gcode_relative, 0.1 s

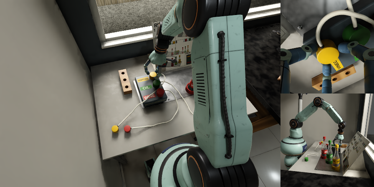R 500 -29 78, -15 21 -97, -52 82 26, 42, tips 0 -28 145, 27 15 145, -25 14 146. Base. Head -17 59. Camera 35 191 698, 49 -15 -86, -29 -96 0

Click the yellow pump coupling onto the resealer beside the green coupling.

G91 G1 X-0.8 Y1.5 Z8.0 A-0.1 B-0.4 C-3.0 S56.6
M100 (thumb) 0.0 -2.0 1.0
M100 (middle) -2.0 0.0 0.0
